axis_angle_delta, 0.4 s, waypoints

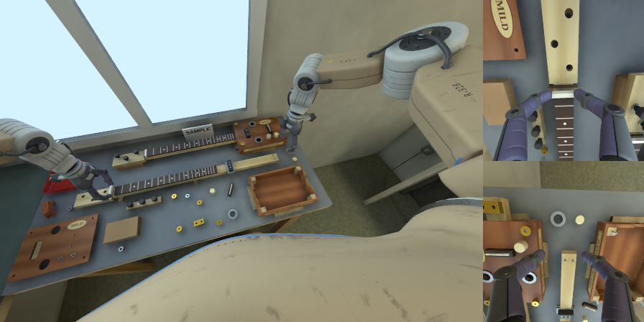R 461 -311 103, 0 0 -100, -100 1 0, 58, tips 0 -37 146, 0 37 146. L 445 417 63, 0 0 -100, 100 1 0, 33, tips 0 24 145, 0 -25 146. Base. Head -14 57. Camera 85 -17 645, 52 -13 -84, -25 -97 0

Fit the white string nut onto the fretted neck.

right position: 0.0 0.0 0.0; thumb: 0.0 0.0 0.0; index: 0.0 0.0 0.0
left position: 0.0 0.0 -1.4; rotation: 0.47 -0.66 -0.59 0.8; gripper: 1.8; thumb: 0.0 -0.8 -0.3; index: 0.0 1.2 -0.3
base: 0.0 0.0 0.0
head: 0.1 0.0
